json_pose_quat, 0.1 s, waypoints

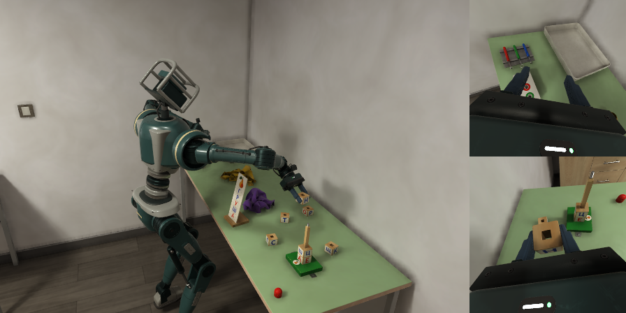R 451 -525 220, -1 -82 -58, -100 1 0, 44. L 524 435 226, 62 54 -57, 66 -75 1, 70. Base. Camera -665 -1406 1013, 57 72 -39, 79 -62 2
{"right": {"position": [0.451, -0.525, 0.220], "rotation": [0.327, 0.626, -0.629, 0.324], "gripper": 0.044}, "left": {"position": [0.524, 0.435, 0.226], "rotation": [0.159, -0.830, -0.312, -0.434], "gripper": 0.070}, "base": [0.000, 0.000, 0.000]}

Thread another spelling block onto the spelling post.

{"right": {"position": [0.451, -0.524, 0.220], "gripper": 0.039}, "left": {"rotation": [0.157, -0.831, -0.314, -0.432]}, "base": [0.019, 0.014, -0.108]}
